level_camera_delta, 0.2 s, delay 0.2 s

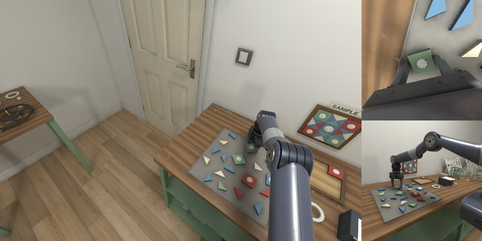R 403 743 551, 1 100 1, -1 1 -100, 69. Base. Camera 771, 0 70 72, 100 0 0

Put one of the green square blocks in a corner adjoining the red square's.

R500500500500500500482 B500500500
